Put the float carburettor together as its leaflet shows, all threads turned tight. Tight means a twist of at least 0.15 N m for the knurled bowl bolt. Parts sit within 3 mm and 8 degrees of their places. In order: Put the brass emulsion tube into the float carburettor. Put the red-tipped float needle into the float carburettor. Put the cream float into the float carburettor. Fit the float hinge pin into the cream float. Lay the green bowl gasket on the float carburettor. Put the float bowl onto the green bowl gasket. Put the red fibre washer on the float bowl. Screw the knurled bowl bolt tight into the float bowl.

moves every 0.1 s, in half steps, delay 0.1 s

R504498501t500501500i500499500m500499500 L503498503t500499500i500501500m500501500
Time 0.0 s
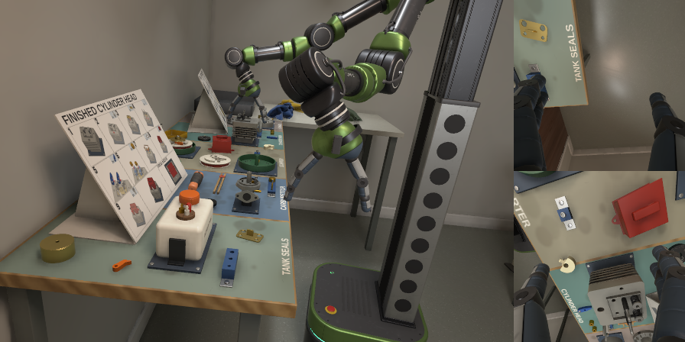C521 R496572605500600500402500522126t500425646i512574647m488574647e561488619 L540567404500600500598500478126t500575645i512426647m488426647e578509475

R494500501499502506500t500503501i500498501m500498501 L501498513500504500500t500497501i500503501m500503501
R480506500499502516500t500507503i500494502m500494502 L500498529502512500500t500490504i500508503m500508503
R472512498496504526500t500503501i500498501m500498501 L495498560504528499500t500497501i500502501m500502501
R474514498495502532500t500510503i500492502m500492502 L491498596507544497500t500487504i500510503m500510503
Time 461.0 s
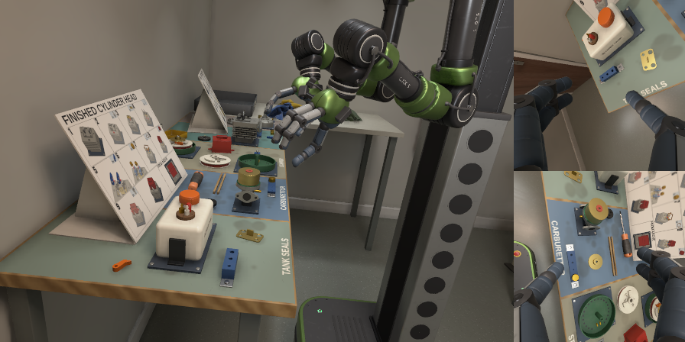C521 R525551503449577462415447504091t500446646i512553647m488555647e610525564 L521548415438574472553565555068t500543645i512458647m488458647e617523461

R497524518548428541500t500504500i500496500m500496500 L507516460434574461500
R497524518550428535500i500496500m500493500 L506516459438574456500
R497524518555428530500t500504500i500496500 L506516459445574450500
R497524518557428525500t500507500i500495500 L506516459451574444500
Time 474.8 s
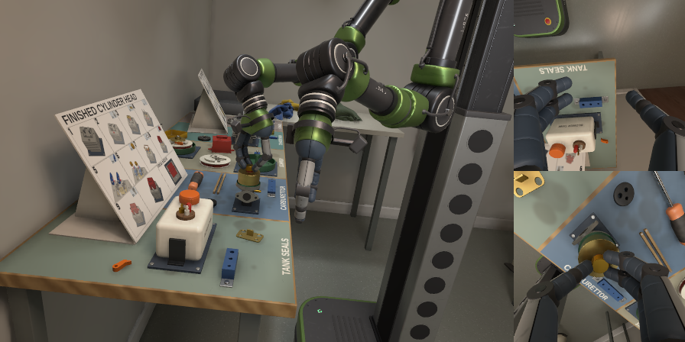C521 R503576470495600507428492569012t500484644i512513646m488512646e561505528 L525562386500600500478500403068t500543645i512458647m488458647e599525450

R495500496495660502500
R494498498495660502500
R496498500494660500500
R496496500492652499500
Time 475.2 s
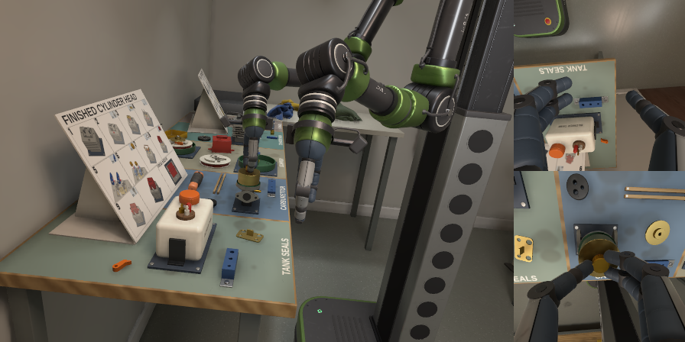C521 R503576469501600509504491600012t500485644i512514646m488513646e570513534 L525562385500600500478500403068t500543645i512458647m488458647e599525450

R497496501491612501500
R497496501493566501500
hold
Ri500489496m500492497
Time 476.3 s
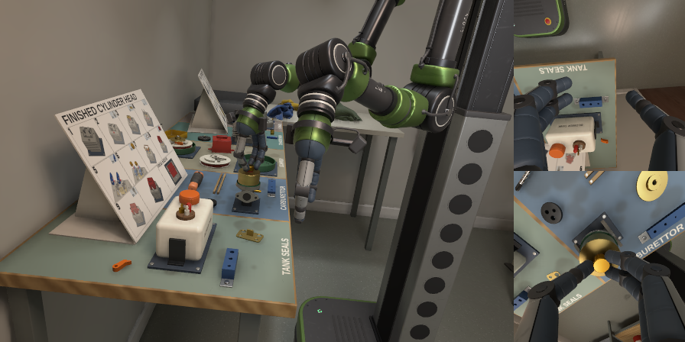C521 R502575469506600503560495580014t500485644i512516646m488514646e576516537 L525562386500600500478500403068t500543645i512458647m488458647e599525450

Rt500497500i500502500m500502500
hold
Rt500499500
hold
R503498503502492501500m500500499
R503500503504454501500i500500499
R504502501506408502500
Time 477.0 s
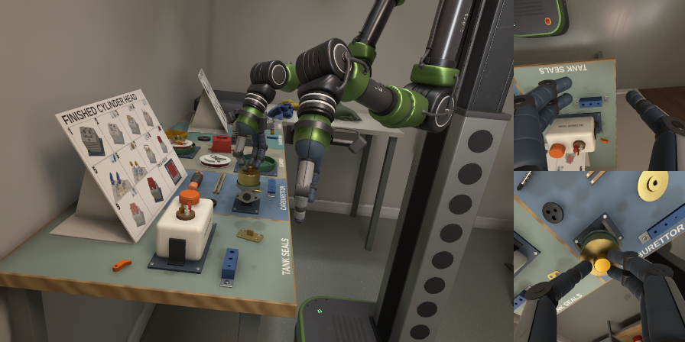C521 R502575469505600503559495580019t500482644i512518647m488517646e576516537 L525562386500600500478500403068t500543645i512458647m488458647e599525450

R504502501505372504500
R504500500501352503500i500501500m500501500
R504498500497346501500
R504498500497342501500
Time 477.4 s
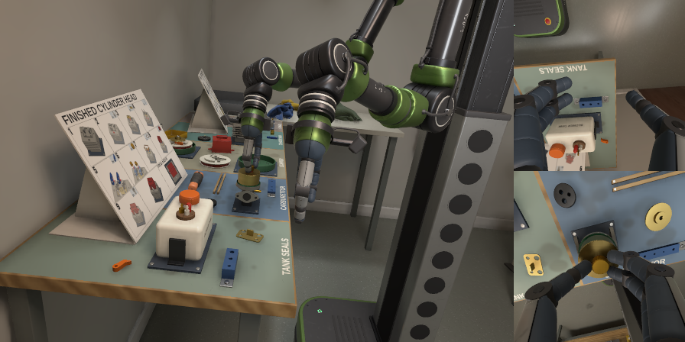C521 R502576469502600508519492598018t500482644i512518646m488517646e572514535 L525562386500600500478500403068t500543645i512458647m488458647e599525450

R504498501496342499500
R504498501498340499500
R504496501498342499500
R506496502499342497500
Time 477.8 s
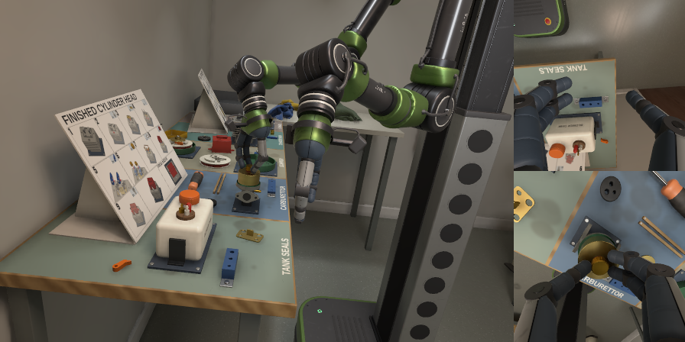C521 R502576469495600506433492573020t500482644i512519646m488518646e563507530 L525562386500600500478500403068t500543645i512458647m488458647e599525450

R505496504499342497500t500501500
R504496506499342497500
R504496506501342498500
R504496506501342498500
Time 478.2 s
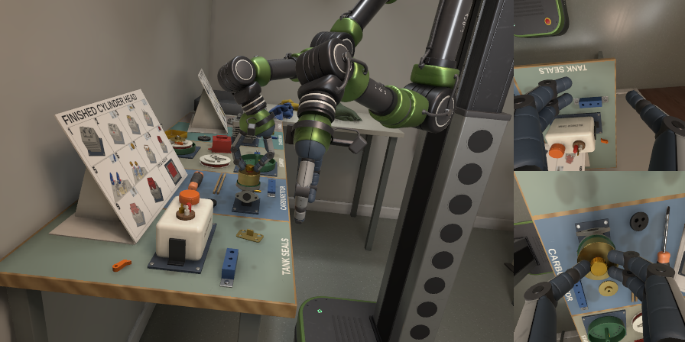C521 R502576469492600500400492499021t500480645i512519646m488518646e555498522 L525562386500600500478500403068t500543645i512458647m488458647e599525450

R502498505503342499500t500503499
R502498505503342499500
R500498504502342501500
R500498504502340501500t500503499
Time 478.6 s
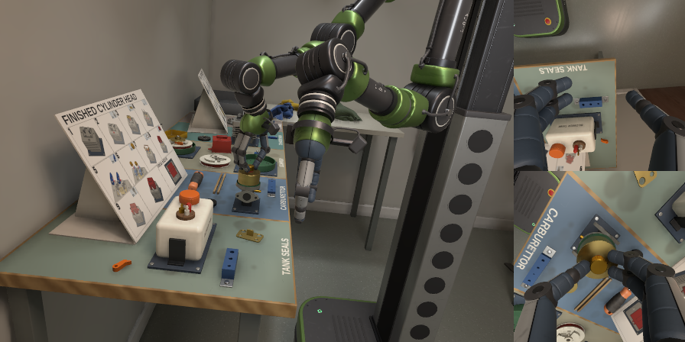C521 R502576470495600494434492426021t500481645i512519646m488518646e555494516 L525562386500600500478500403068t500543645i512458647m488458647e599525451

R499496504502340501500
R499496502502340501500t500503499
R499498502501342503500
R502498501501342503500
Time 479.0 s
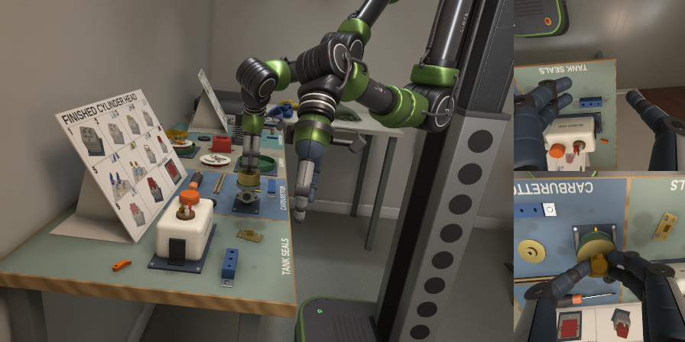C521 R502576470501600492511492401020t500481644i512519646m488518646e563501517 L525562386500600500478500403068t500543645i512458647m488458647e599525451

R502498501501342503500
R502498501501342503500
R502498501501342503500
R502498501499342502500t500502500
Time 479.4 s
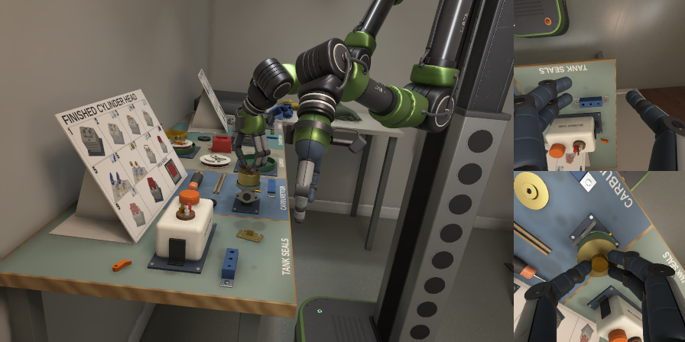C521 R502576469507600495581492442019t500482644i512519646m488518646e571509524 L525562386500600500478500403068t500543645i512458647m488458647e599525450

R500498500499342504500
R500498500499350504500
R499496502498388506500
R499496502t500499501i500498501m500498501
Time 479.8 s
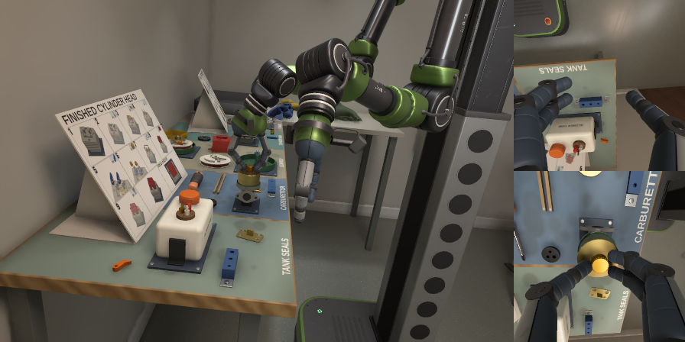C521 R502576469509600502597491520019t500483644i512519646m488518646e576515532 L525562386500600500478500403068t500543645i512458647m488458647e599525450

Rt500497501i500497501m500497501
Ri500496501m500497501
R501500503498496499500t500501500i500499500m500500499
Rt500506498i500497498m500497498
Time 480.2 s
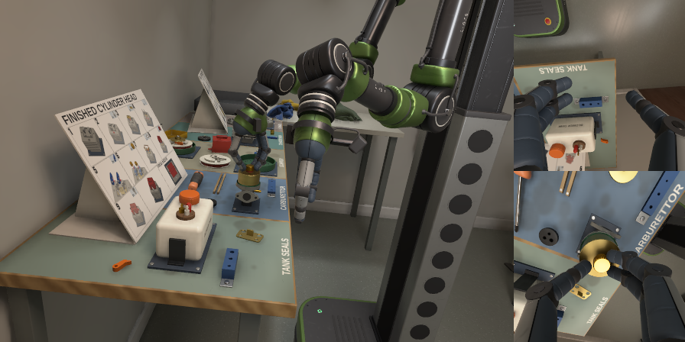C521 R502576469506600503588493547019t500481645i512518647m488516647e577516535 L525562386500600500478500403068t500543645i512458647m488458647e599525450

Rt500511496i500493497m500494497
R501498503500500500500t500512495i500491496m500492497
Rt500509497
R501498503500508500500i500491497m500492497
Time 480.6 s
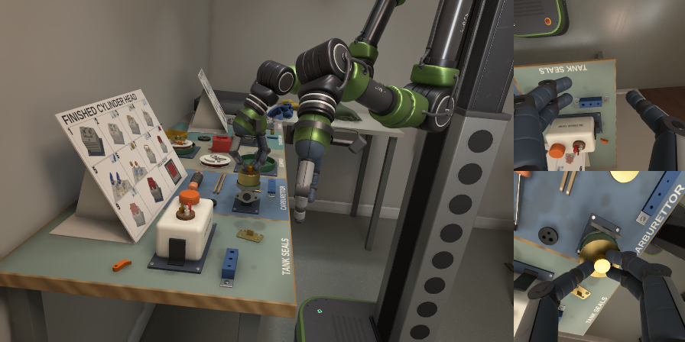C521 R502576469506600503588493548013t500486644i512516646m488515645e577516535 L525562386500600500478500403068t500543645i512458647m488458647e599525450

R503498503500546500500
R502498505501592498500
R502498505501628498500t500509497m500492498
R502498505502648501500
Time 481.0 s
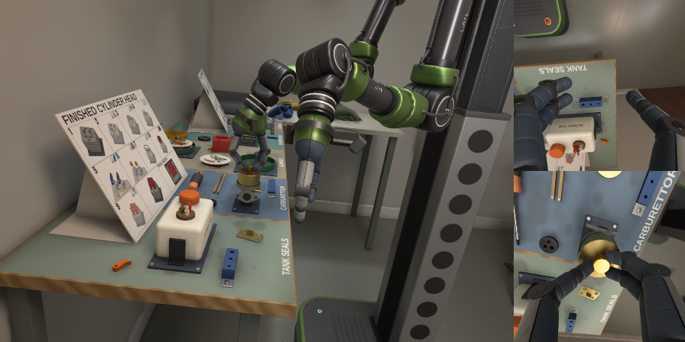C521 R502576469508600501597492523012t500486644i512515646m488514645e577516534 L525562386500600500478500403068t500543645i512458647m488458647e599525450

R502498505501656503500
R505498504501658503500
R505498504502660501500
R505498504502660501500
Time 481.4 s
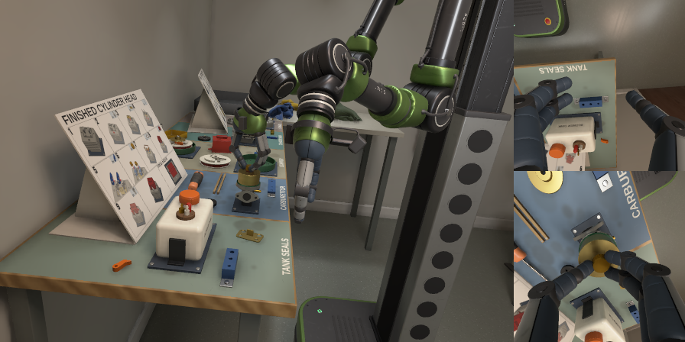C521 R502576470507600496589492455012t500485644i512515646m488513646e573511527 L525562386500600500478500403068t500543645i512458647m488458647e599525451

R506498502503660499500
R506498500503660499500
R506498500503658499500
R506498500503658497500
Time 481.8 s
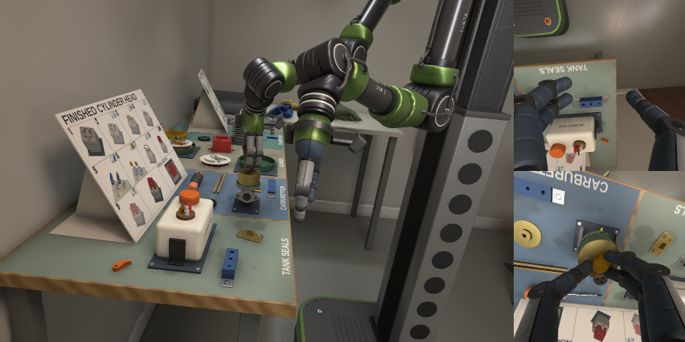C521 R502576470501600491516491402012t500485644i512515646m488512645e565503519 L525562386500600499478499403068t500543645i512458647m488458647e599525451

R505498498501658496500t500511496i500494498m500496498
R505498498501660496500
R505498498501660498500
R504498495499660497500
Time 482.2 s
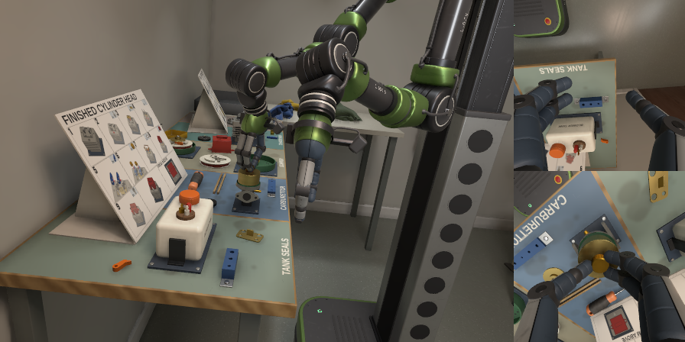C521 R502576470495600494438492422012t500484645i512514646m488512645e556495515 L525562386500600499478499403068t500543645i512458647m488458647e599525450

R504498495499660497500
R502498494497660497500
R500498494496660499500
R500498494496660499500
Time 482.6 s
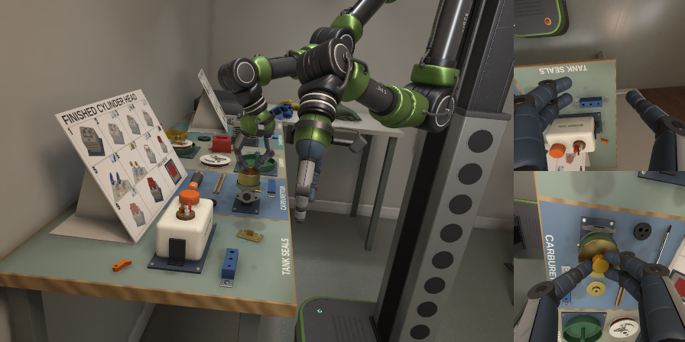C521 R503576470492600501401492494012t500484644i512514646m488512645e555497520 L525562386500600500478500403068t500543645i512458647m488458647e599525450

R498498495496660499500
R498498495496660499500
R495498496496660499500
R495498496497660501500
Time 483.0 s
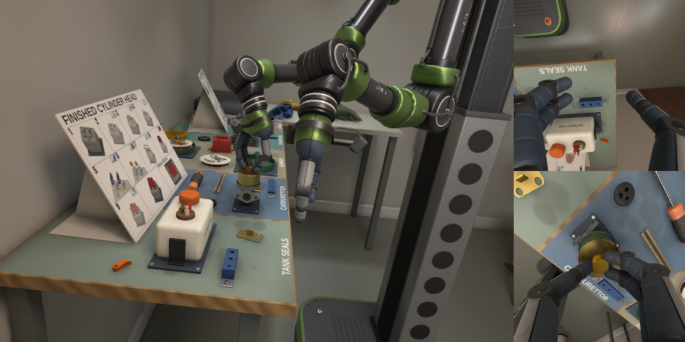C521 R503576470495600506429492570012t500485644i512514646m488513645e561505528 L525562386500600500478500403068t500543645i512458647m488458647e599525450

R494498498497660501500
R496498499497660503500
R496498500497660503500
R496498500497650503500
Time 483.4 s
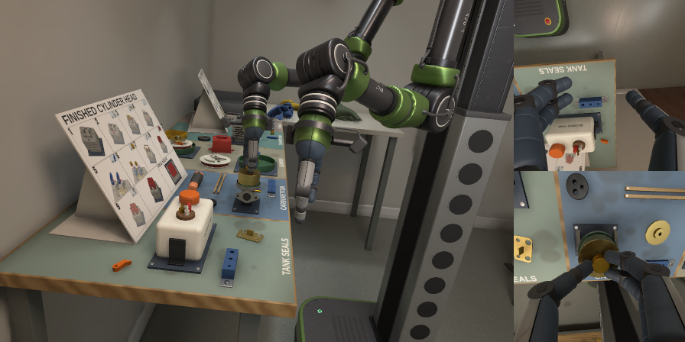C521 R503576469502600509504491600012t500485644i512515646m488513645e570513534 L525562385500600500478500403068t500543645i512458647m488458647e599525450

R496498500496612505500
R497498501496566505500
hold
hold
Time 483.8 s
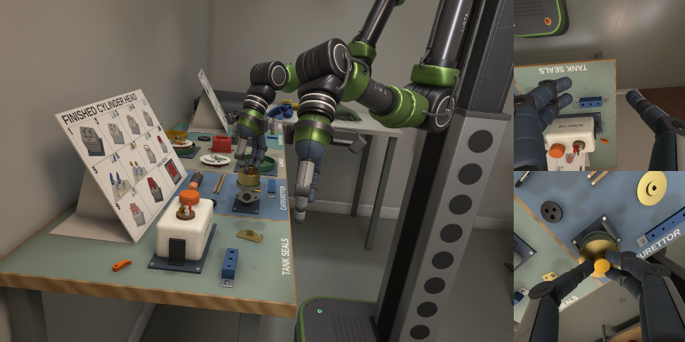C521 R502576469505600506556492583012t500486644i512516646m488514645e576516536 L525562386500600500478500403068t500543645i512458647m488458647e599525450

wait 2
Rt500507497i500494498
Rt500502499i500498499m500498499
Rt500499500i500501500m500501500
Rt500498500i500502500m500502500
R499498502500500500500t500498500i500502500m500502500
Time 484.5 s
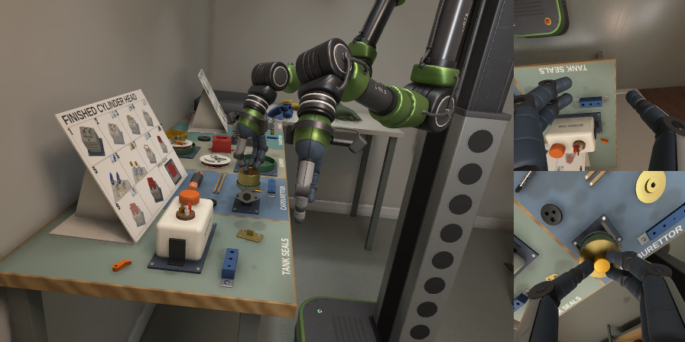C521 R502576469504600505560493580014t500485644i512517646m488515646e576516536 L525562386500600500478500403068t500543645i512458647m488458647e599525450

hold
R501498503500492500500t500499500m500501500
R503498503500454500500
R506498502500408500500
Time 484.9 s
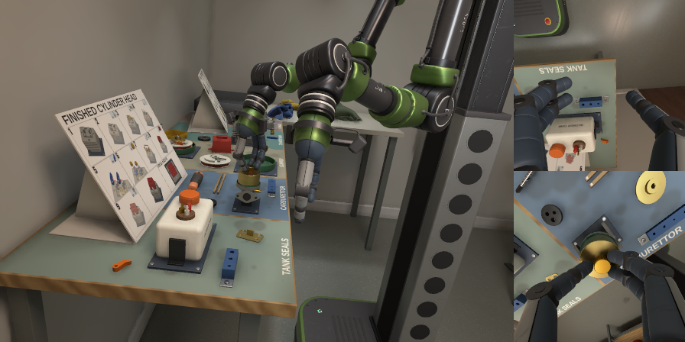C521 R502576469504600506558493581018t500483644i512519646m488518646e576516536 L525562386500600500478500403068t500543645i512458647m488458647e599525450

R504498501500372500500
R504498500498352499500
R504498500498344499500
R504498500496342500500
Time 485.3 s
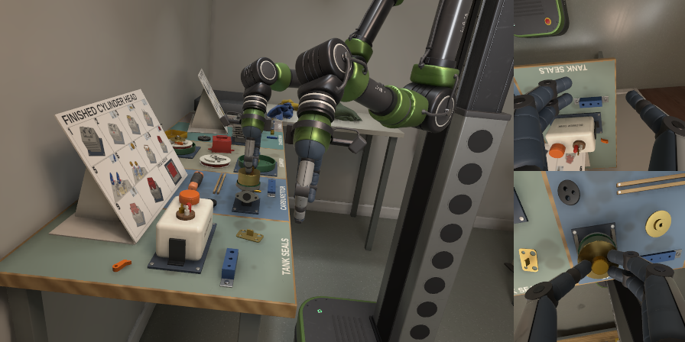C521 R502576470500600509499491600019t500482644i512519646m488518646e572514535 L525562386500600500478500403068t500543645i512458647m488458647e599525450

R504498501496342500500
R506498502496342499500
R506498502498342499500t500501500
R505498504499342497500
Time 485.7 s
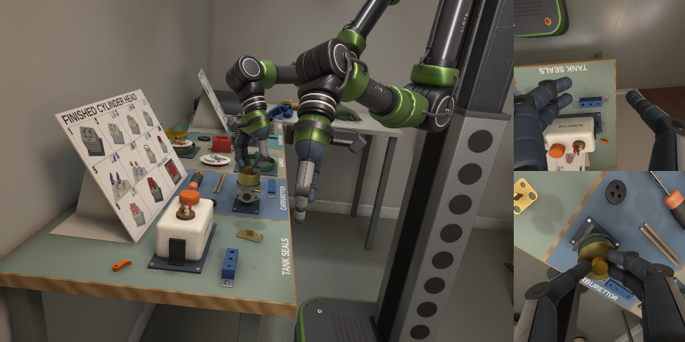C521 R502576469494600505425492566019t500482644i512519646m488518646e563508530 L525562386500600500478500403068t500543645i512458647m488458647e599525450

R505498504501342498500t500502499
R503498508501342498500
R503498508501342498500t500503499
R503498508503340499500
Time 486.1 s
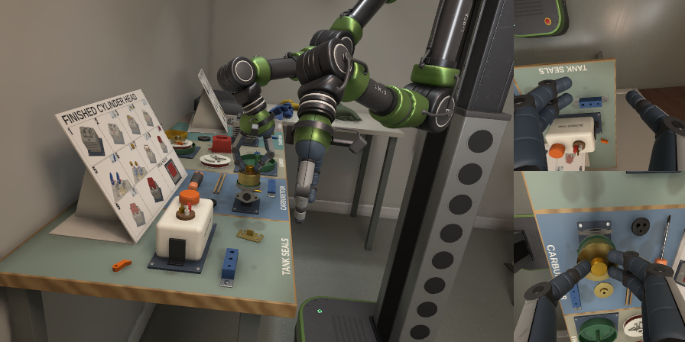C521 R502576469492600498401492489020t500481644i512519646m488518646e555498522 L525562385500600500478500403068t500543645i512458647m488458647e599525450

R501498507502340501500
R500498506502340501500
R498498506502342501500t500503500
R496498505501342503500
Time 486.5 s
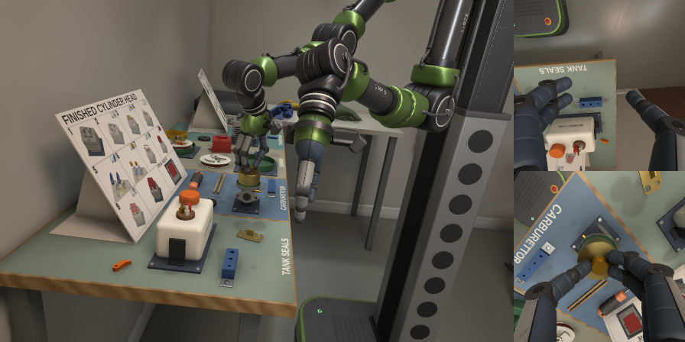C521 R503576470497600493442492419019t500482644i512519646m488518646e555494516 L525562386500600500478500403068t500543645i512458647m488458647e599525451

R495498502501342503500t500503500
R495498502500340504500t500503499
R496498500500340504500
R496498499500340504500
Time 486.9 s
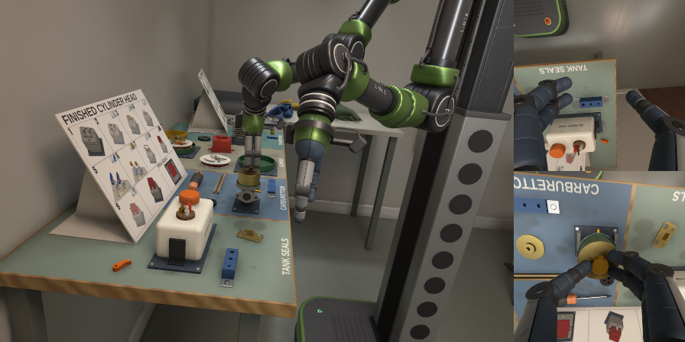C521 R502576470503600492520492402018t500483644i512519646m488518646e562500517 L525562386500600500478500403068t500543645i512458647m488458647e599525450

R496498499499340504500t500503499
R497498497499340504500
R497498497498340506500
R500498496496340505500
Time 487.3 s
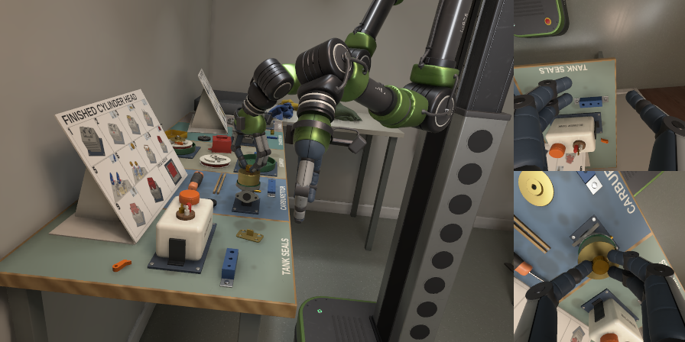C521 R502576470509600497586491450018t500483644i512519646m488518646e571509524 L525562386500600500478500403068t500543645i512458647m488458647e599525450

R500498496496340505500
R500496496496348505500t500502500
R500496496495386507500
Rt500498501i500496500m500498501
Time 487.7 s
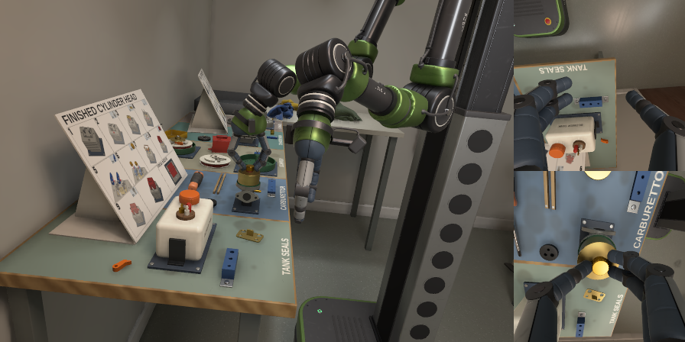C521 R502576470509600504595490529018t500483644i512519646m488518646e576515532 L525562386500600500478500403068t500543645i512458647m488458647e599525450

Rt500497501m500497501
Rt500498501i500499501m500499501
R500498500t500505499i500498499m500498499
Rt500510496i500494497m500494497
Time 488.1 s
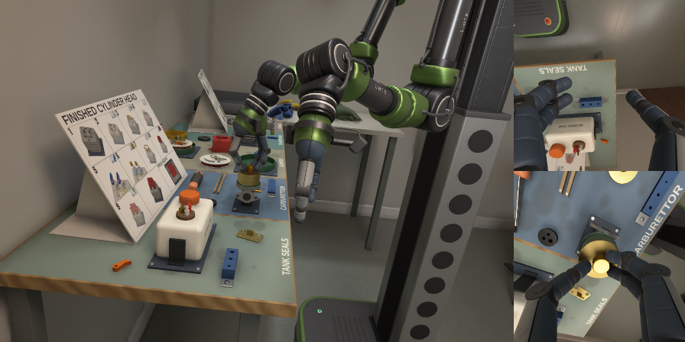C521 R502576469506600504588493547019t500481645i512517647m488516647e577516535 L525562386500600500478500403068t500543645i512458647m488458647e599525450

Rt500513495i500491496m500492496
Rt500510496m500492497
Ri500491497m500492497
R502496501500506500500
R501498503500546500500
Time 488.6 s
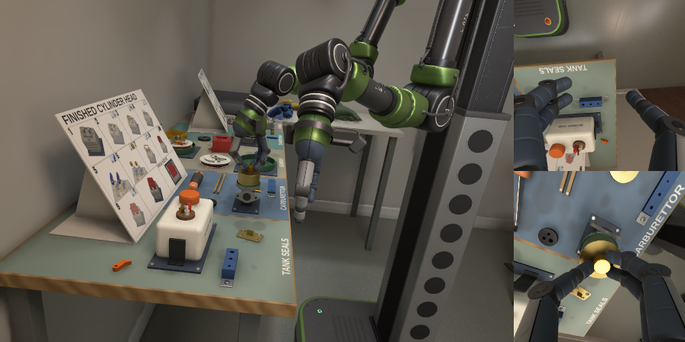C521 R502576469506600503588493547012t500486644i512516646m488515646e577516535 L525562386500600500478500403068t500543645i512458647m488458647e599525450

R503498503501590498500
R502498505500628500500
R502498505500648500500
R502498505499656502500
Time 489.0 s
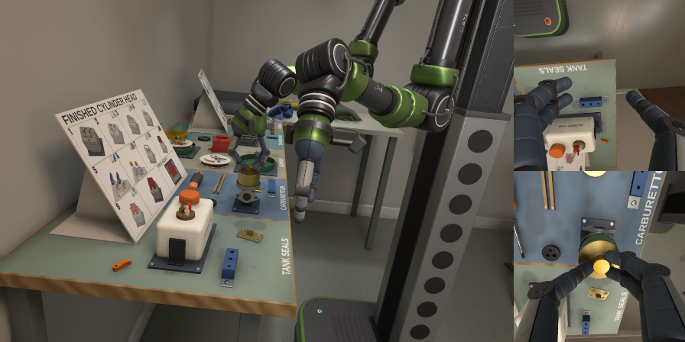C521 R502576470508600500600492505012t500485644i512515646m488514645e576515532 L525562386500600500478500403068t500543645i512458647m488458647e599525450

R503498503501658503500
R503498503502660501500
R506498502502660501500
R506498502503660499500
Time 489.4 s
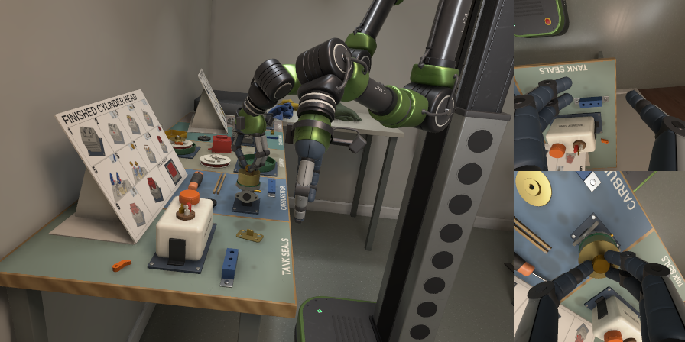C521 R502576470506600494571492430012t500485644i512515646m488514645e571509525 L525562386500600499478499403068t500543645i512458647m488458647e599525451

R506498502503658499500
R504498500503658499500m500495498
R504498500503658499500
R505498498501658498500
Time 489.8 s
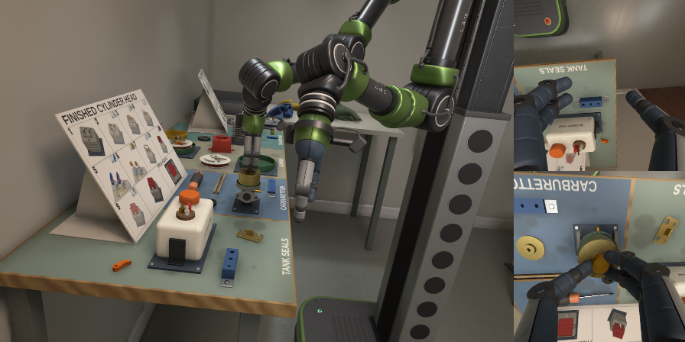C521 R502576470499600492495492400012t500485644i512514646m488513645e563501517 L525562386500600499478499403068t500543645i512458647m488458647e599525450

R505498498499660497500
R505498498499660497500t500511496i500494498m500497499
R503498497499660497500
R501498496497660497500
